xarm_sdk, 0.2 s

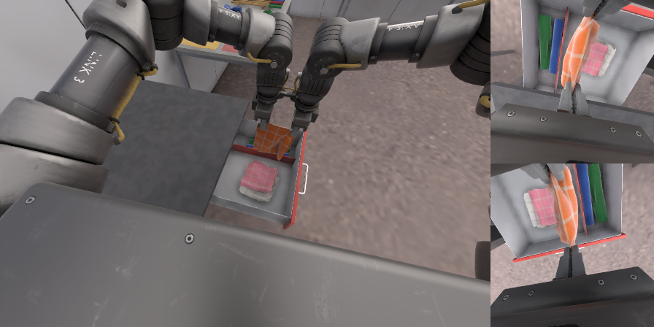R 541 -79 943, 3 0 -100, 100 -8 3, 3. L 552 36 942, 2 0 -100, -100 8 -2, 4. Base. Head 12 60. Camera 116 14 1402, 49 10 -87, 21 -98 0
right.set_servo_cartesian([541.3, -79.2, 943.4, 178.3, -0.3, 85.4])
right.set_gripper_position(23)
left.set_servo_cartesian([551.7, 36.5, 942.3, -178.7, 0.1, -94.7])
left.set_gripper_position(34)
base.move(0.0, 0.0, 0.0)
head.move(12.0, 60.0)

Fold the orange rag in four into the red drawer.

right.set_servo_cartesian([559.8, -80.8, 900.9, 176.2, -0.4, 86.1])
right.set_gripper_position(0)
left.set_servo_cartesian([567.9, 34.5, 899.5, -176.6, 0.2, -94.0])
left.set_gripper_position(8)
